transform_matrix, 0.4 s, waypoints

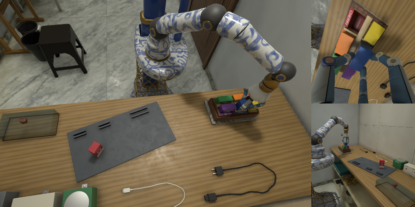R 502 385 920, -2 1 -100, 100 1 -2, 39, tips 0 -31 147, 23 13 146, -22 13 145. Base. Camera 838 -167 1610, -49 12 -87, 14 99 6
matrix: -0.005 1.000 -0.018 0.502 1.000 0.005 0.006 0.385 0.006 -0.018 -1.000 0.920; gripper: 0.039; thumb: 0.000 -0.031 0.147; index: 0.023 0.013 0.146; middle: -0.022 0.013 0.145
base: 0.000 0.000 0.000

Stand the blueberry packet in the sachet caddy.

matrix: -0.005 1.000 -0.018 0.503 1.000 0.005 0.006 0.384 0.006 -0.018 -1.000 0.908; gripper: 0.024; thumb: 0.000 -0.023 0.144; index: 0.023 0.009 0.145; middle: -0.021 0.007 0.144
